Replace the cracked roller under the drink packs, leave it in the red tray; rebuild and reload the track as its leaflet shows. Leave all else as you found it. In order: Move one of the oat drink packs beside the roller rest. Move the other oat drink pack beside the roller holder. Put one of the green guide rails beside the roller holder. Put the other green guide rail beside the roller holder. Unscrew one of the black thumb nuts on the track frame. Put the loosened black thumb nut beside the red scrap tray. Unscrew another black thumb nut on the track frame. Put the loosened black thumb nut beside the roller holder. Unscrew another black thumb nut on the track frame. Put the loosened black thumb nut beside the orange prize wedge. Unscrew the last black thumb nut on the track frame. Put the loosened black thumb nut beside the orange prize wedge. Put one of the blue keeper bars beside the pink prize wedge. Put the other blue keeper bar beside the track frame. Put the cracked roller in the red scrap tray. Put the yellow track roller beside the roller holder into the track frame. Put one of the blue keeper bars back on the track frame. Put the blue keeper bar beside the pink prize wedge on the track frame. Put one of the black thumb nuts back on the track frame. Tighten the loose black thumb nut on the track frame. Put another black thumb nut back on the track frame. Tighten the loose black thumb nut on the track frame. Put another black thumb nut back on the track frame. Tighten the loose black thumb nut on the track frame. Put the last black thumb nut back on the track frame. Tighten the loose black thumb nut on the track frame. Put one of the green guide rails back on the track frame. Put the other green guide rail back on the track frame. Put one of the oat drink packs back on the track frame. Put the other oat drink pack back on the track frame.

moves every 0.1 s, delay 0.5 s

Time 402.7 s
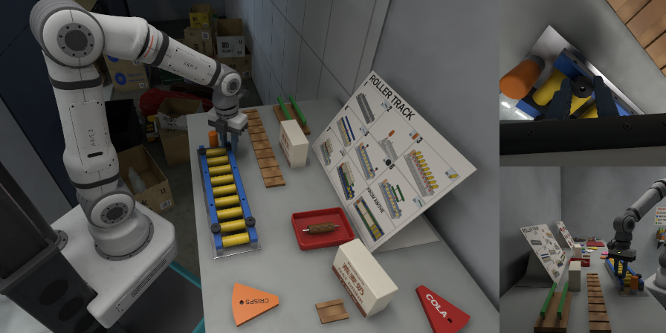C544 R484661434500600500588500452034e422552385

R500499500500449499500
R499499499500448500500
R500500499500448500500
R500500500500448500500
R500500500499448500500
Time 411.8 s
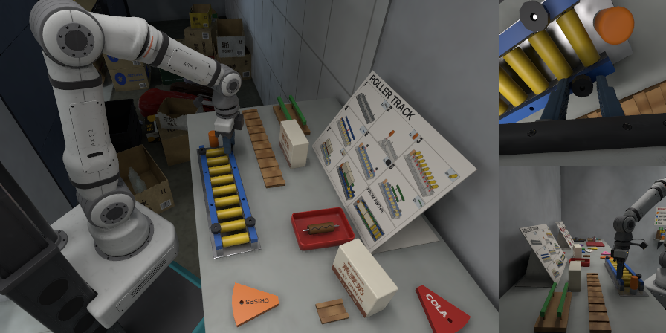C544 R484661434500600500502500600033e422552385

R500500500500448500500
R500500500499448500500
R500500500499448499500
R500499500500448500500
R500499499500448500500
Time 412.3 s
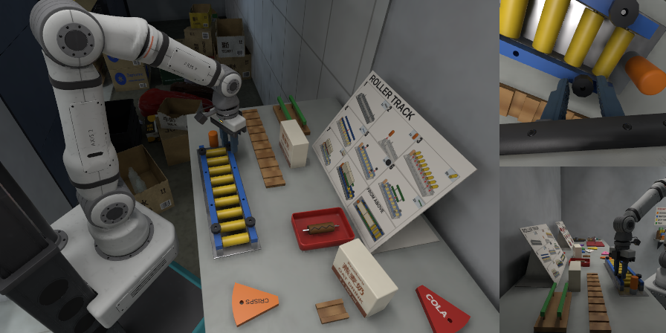C544 R484661434500600500418500558033e422552385

R500500500500448500500
R499500500500448500500
R500500500500452500500
R500500500500470499500
R500500500500489499500
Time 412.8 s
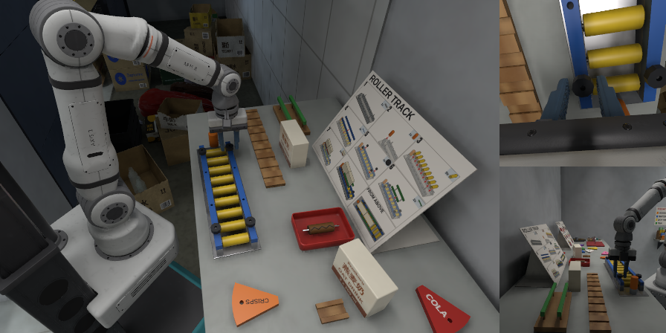C544 R484661434500600500407500464033e422552385

hold
hold
R500500500500501500485
hold
hold
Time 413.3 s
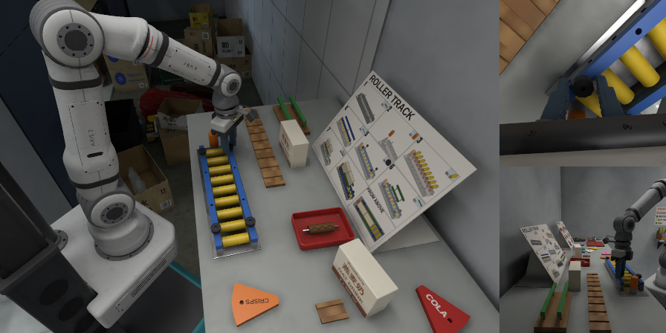C544 R483661434500600500457500410033e422552385

hold
hold
hold
R500500500500503500493
R500500500500521500504
R500500500500540500500
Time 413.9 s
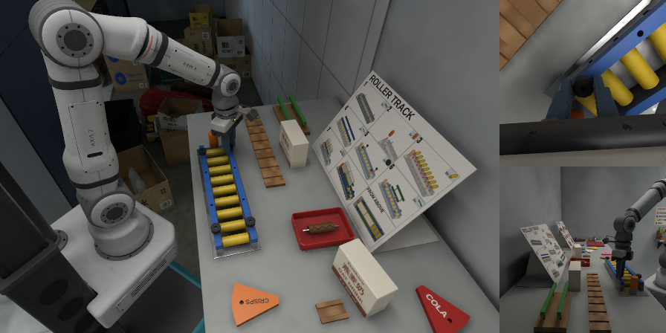C544 R483661434500600500457500410024e422552385

R500500500500548500500
R500500500501549501500
R500500500501550501500
R500500500500550500500
R500500500500550500500
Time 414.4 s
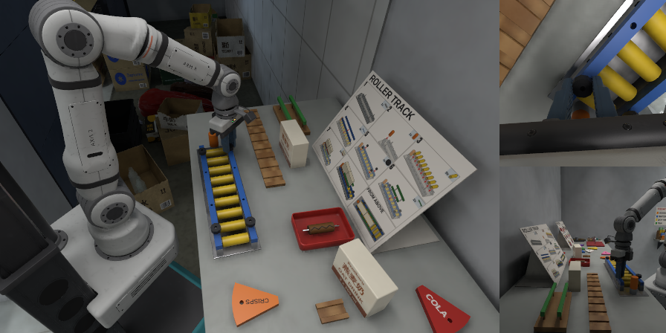C544 R483661434500600500432500427023e422552385

R500500500501550500500
R500500500501550500500
R500500500501550500500
R500500500501550500500
R500500500501550500500
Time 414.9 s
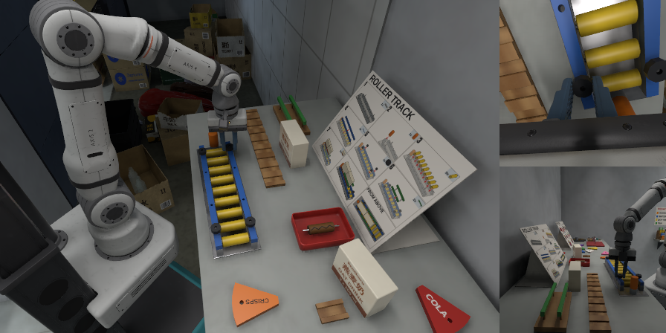C544 R484661434500600500401500512023e422552385

R500500500501550500500
R500500500501550500500
R500500500501550500500
R500500500501550500500
R500500500501550500500
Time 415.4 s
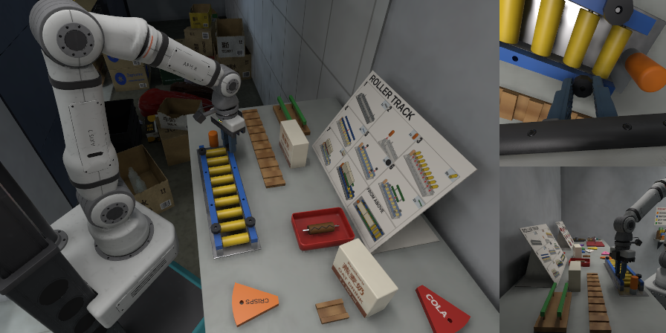C544 R484661434500600500452501587023e422552385

R500499500501550500500
R500500500501550500500
R500500500501549500500
R500500500501545500500
R500500500501540500500
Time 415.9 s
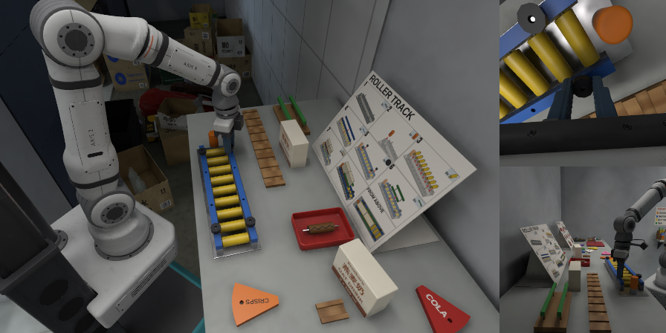C544 R484661434500600499542501591023e422552385

R500500500500533500500
R500500500500526500500
R500499501500516500500
hold
hold
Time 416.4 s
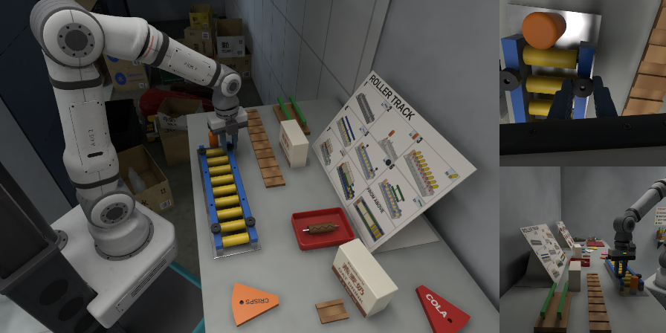C544 R484661434500600500596500529024e422552385

R500499500500501500511
hold
hold
R500500500
R500498500
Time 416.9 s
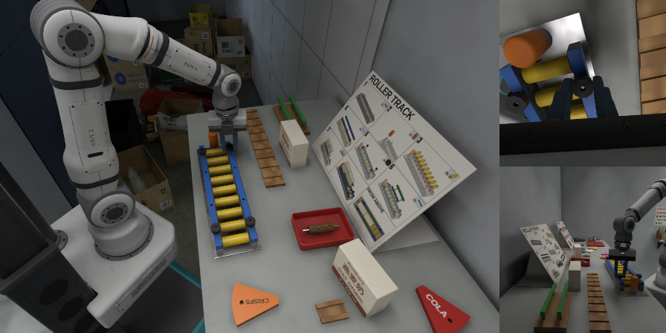C544 R483661434500600500600500505025e422552385

R501486501
R503473503
R513471514500498499500
R524476527500497500500
R532483536500497501500
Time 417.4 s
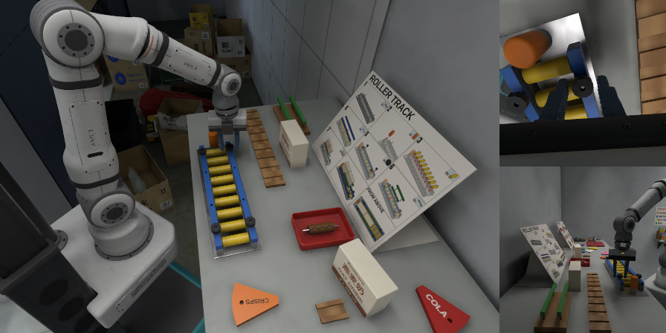C544 R484661434500600500600500504036e422552385

R535487538500497500500
R536490540500497499500
R537492541501497500500
R538494541501497500500
R537495540500497500500
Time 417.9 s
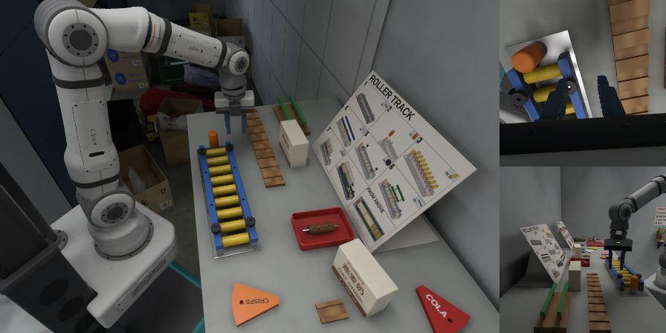C544 R493648445500600500600500508036e427553390

R537496540500496499500
R537498540501496499500
R535502539501497500500
R532507536501498500500
R524515526500498499500
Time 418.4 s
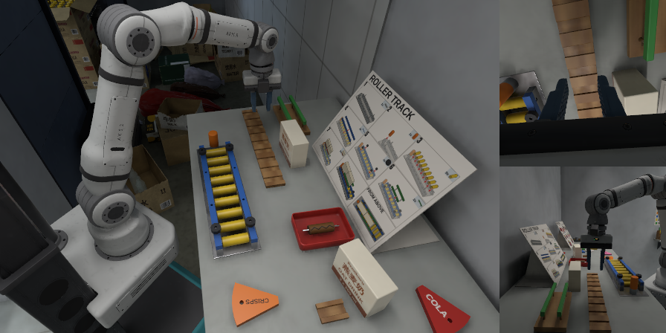C544 R513644467499600499599501513036e445563407

R514519515500498499500
R506513506
hold
hold
hold
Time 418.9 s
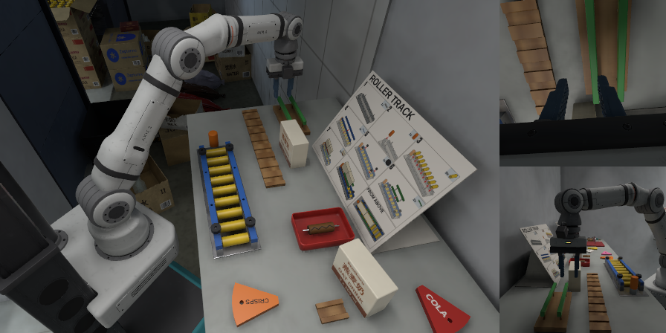C544 R530646486500600500598500519036e462581423

R500511500500500500497
R500522500
R500527500
R500525500
R499520500
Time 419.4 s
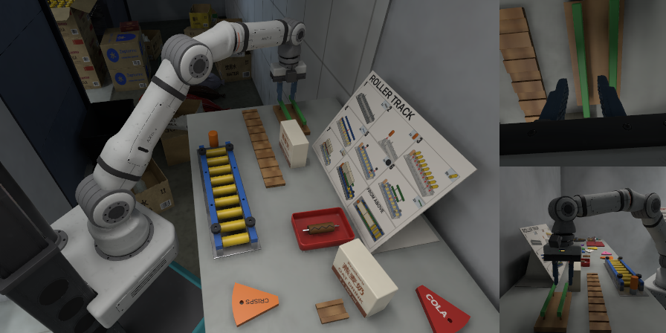C544 R532650488500600500598500520036e463583425

R500515500
R500508500
hold
hold
hold
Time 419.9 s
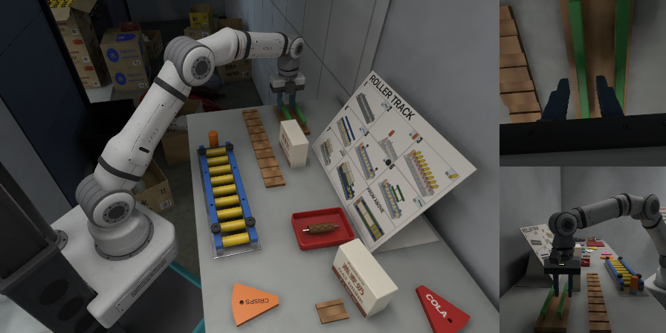C544 R532662488500600500598500520033e465585426

R500500499500500500468
hold
hold
hold
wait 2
R499490500
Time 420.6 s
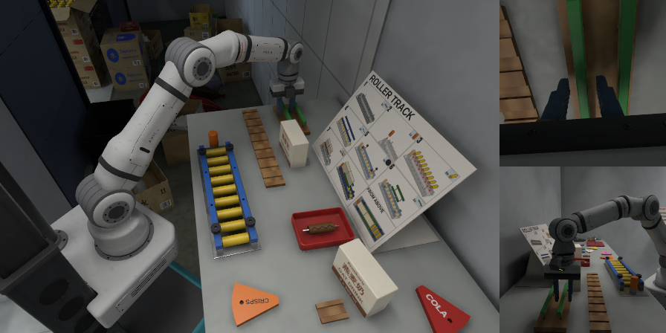C544 R532665488500600500598500520027e465585426

R499474500
R499459499
R497450496
R494448490500500501500
R489450482
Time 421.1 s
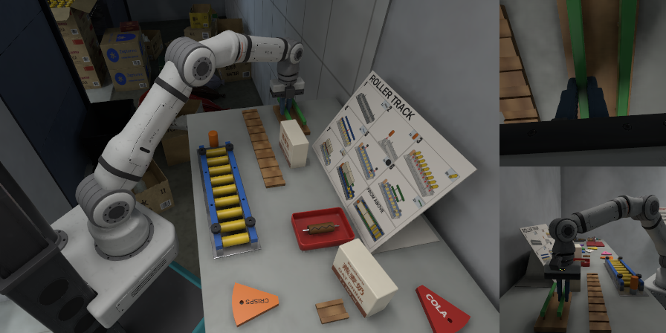C544 R532664488500600500598500520011e465585426

R483458473
R476468465500499501500
R472478459
R471487456
R470494454
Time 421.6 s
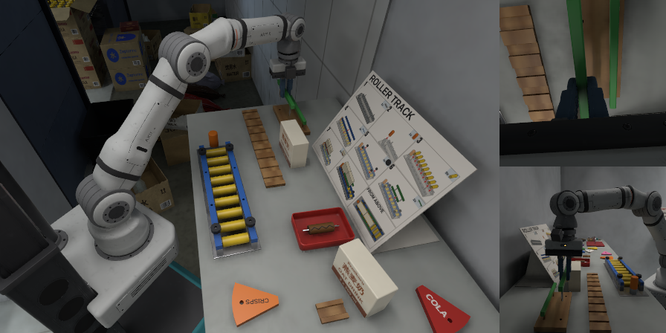C544 R530640485500600500598500520011e460578421

R469499454
R469502454
R470505454499500501500
R470507455499499501500
R470508455
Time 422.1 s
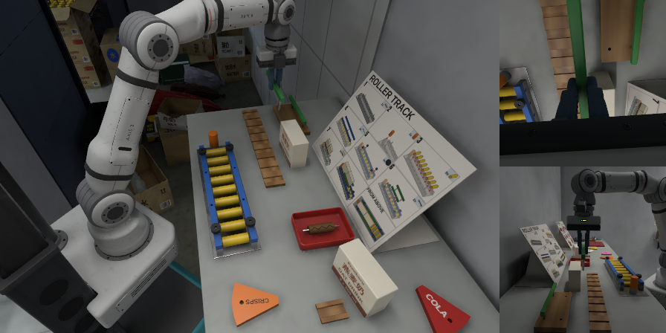C544 R516628464499600501598501521011e443561403

R470509455
R470510455499500501500
R471511455
R471512455
R470513455
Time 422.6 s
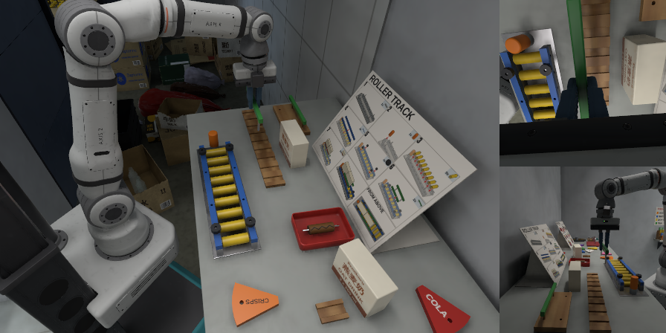C544 R500630439498600500598502521011e424552385

R471515456499499501500
R473516459
R476518463
R481519472
R489520483
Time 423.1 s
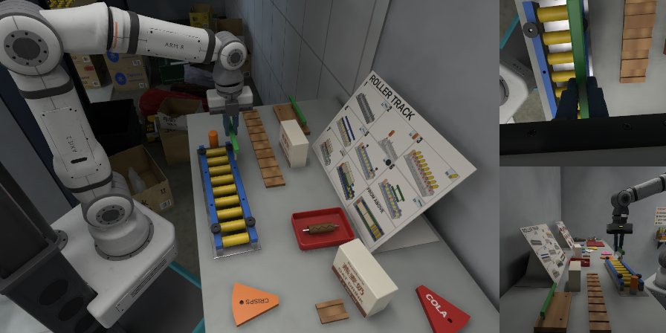C544 R484636414498600500598502521011e403551372

R496516493
R500508498
hold
hold
hold
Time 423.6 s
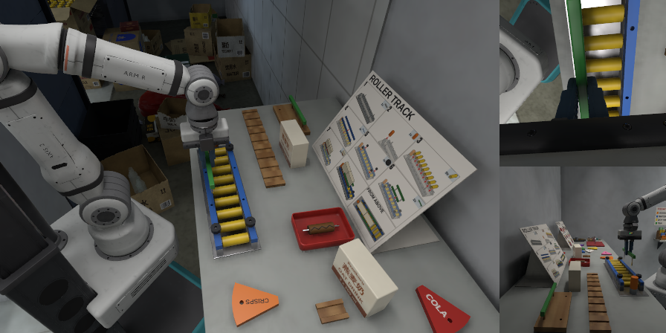C544 R471646395497600500597503522011e390553369

hold
R500500500
R500501500501500499500
R501502501501500498500
R501502501500500498500
R500503500500500498500
R500504500
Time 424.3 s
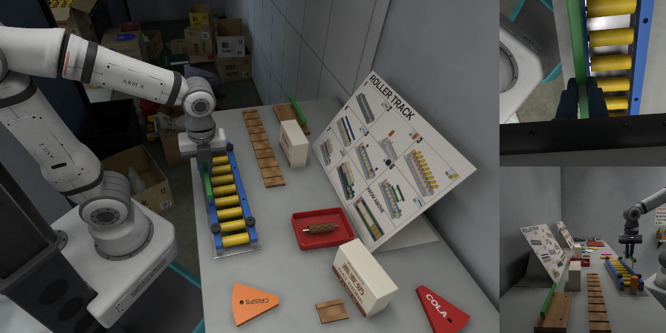C544 R470650394497600499597503522011e391553369

R500504500
R500505500
R500505500
R500505500
R500505500
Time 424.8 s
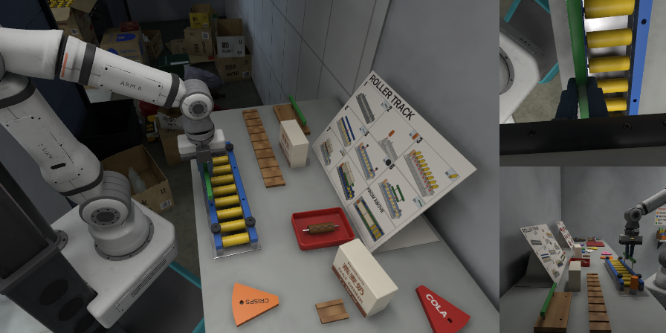C544 R471651394500600500597500522011e390553369

R500505500
R500505501
R500505501
R500505500
R500506500
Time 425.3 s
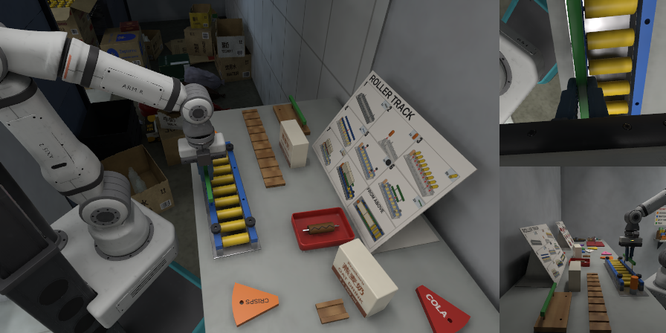C544 R471654394500600500597500522011e392553370

R500504501
R500500500
hold
hold
hold
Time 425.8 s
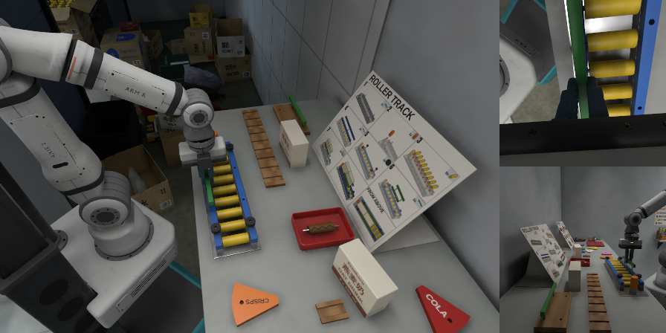C544 R471656394500600500597500522011e393552370

hold
hold
R500500501500500500521
hold
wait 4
R500494500
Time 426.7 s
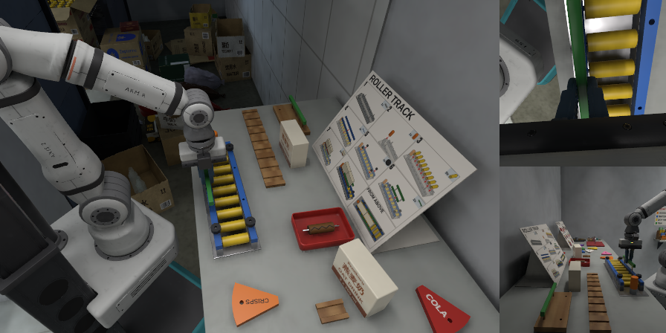C544 R471656394500600500597500522011e393552370

R500481500
R502473503
R509474511
R517480522
R525487533
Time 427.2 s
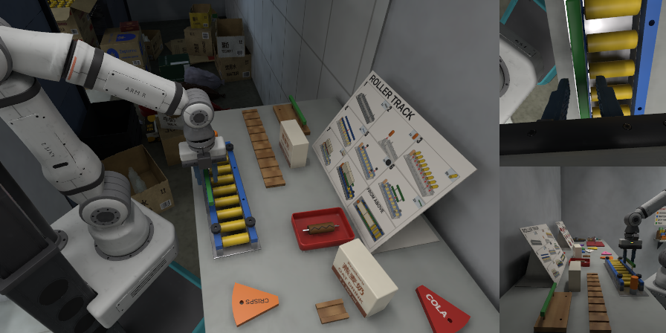C544 R471656394500600500597500522032e392552370

R530491539
R532494541
R532496542
R532497542501501500500
R533498542
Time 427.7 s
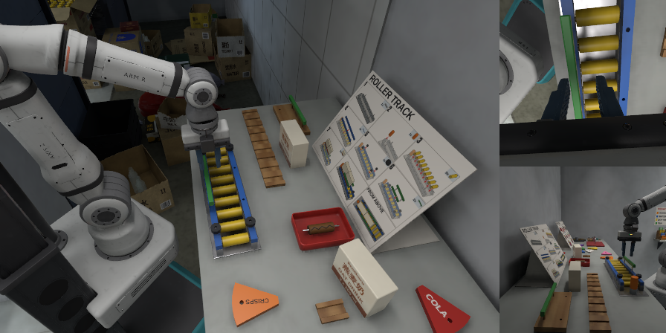C544 R476644401500600500597500522032e397552370

R532499541
R532499541
R532499542
R532500542
R533500541
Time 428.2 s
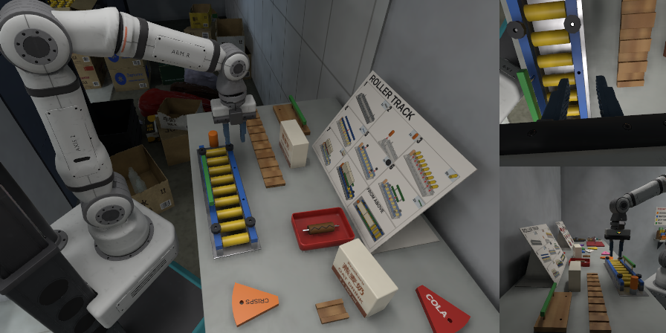C544 R493641424499600500598501522032e419552381

R532501541
R532501541
R532501541
R532502541500501500500
R532504541
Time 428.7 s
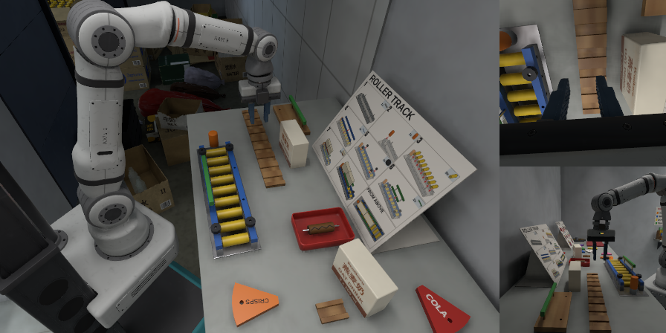C544 R510641446499600500598501521032e439558396

R532505541
R531506540
R529508537
R524512531
R516517521
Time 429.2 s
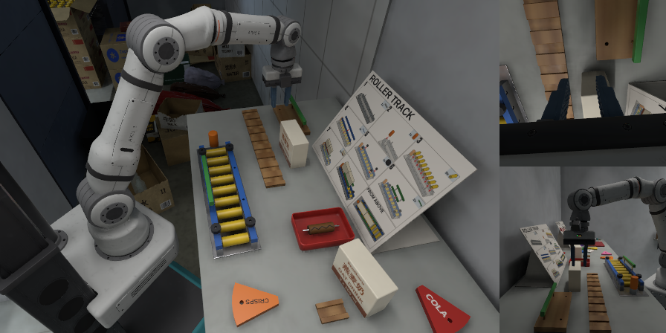C544 R528641469499600499598501521032e458572414

R509516511
R504508504
hold
hold
hold
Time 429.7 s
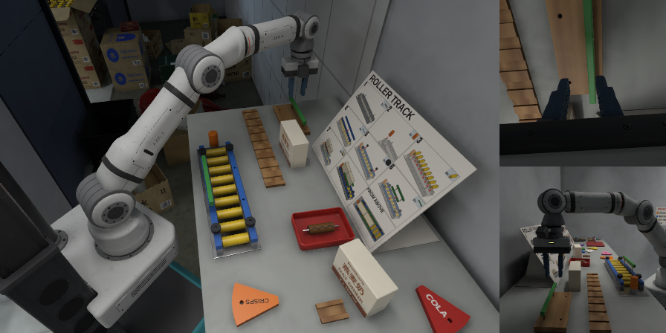C544 R542647489499600499598501521032e473596429

hold
R500510500
R501521499501501499500
R501526499
R500524499500500500500
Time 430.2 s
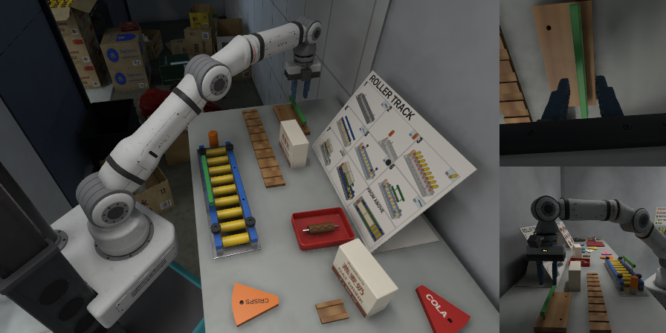C544 R544650491499600500598501521032e474598430

R500521500
R500516501
R499508500
hold
hold
